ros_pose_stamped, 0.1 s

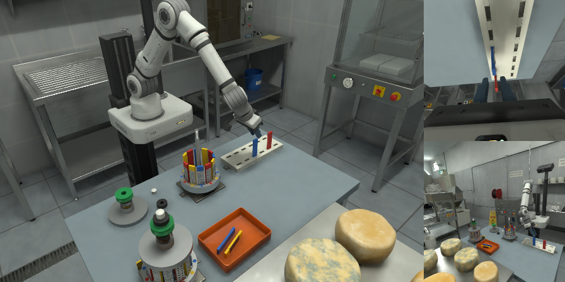R 572 215 134, 2 50 -87, -100 5 0, 24. Base. Camera 1273 -574 777, -66 52 -54, 64 77 -4
pose: {position: {x: 0.5723, y: 0.2154, z: 0.1344}, orientation: {x: -0.666, y: 0.700, z: 0.179, w: 0.186}}
gripper: {position: 0.0238}
base: {forward: 0.0000, left: 0.0000, turn_left: 0.000}

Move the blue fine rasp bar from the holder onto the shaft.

pose: {position: {x: 0.5722, y: 0.2145, z: 0.1131}, orientation: {x: -0.666, y: 0.700, z: 0.179, w: 0.186}}
base: {forward: -0.0001, left: 0.0000, turn_left: 0.000}
